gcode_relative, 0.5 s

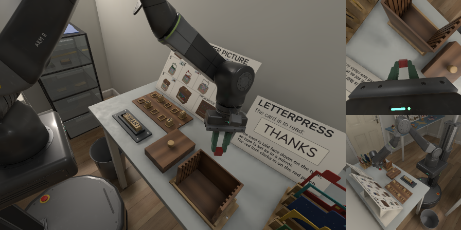R 560 -328 859, -15 -22 -97, -81 59 -1, 23. Base. Camera 225 -503 1286, 46 59 -66, 82 -57 6

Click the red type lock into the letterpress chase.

G91 G1 X-51.8 Y128.1 Z8.7 A0.2 B-0.2 C16.3 S0.8
